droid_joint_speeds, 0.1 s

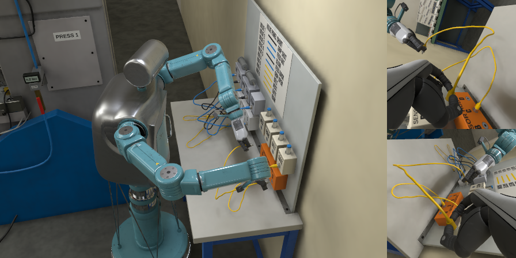R joints 104 53 -87 67 129 -79 -100, 574 -308 244, 39 11 -91, -26 97 0, 3, tips 18 34 107, 19 57 107, 6 45 62. L joints 119 12 -108 97 78 -40 9, 516 -71 216, 43 9 -90, -20 98 1, 1, tips 18 -35 105, 19 -58 107, 7 -45 63. Torso joints 317. Base. Camera 456 -1292 1245, -11 79 -61, 99 12 -2

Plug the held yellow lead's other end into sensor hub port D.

[0.00, -0.01, 0.00, -0.01, 0.00, 0.00, 0.00, 0.99, 0.000, 0.000, 0.000, 0.000, 0.000, 0.000, 0.000, 0.000, 0.000, -0.31, -0.57, 0.08, -0.94, 0.24, -0.01, -0.49, 1.00, 0.000, 0.000, 0.000, 0.000, 0.000, 0.000, 0.000, 0.000, 0.000, 0.000, 0.000, 0.000, 0.00]
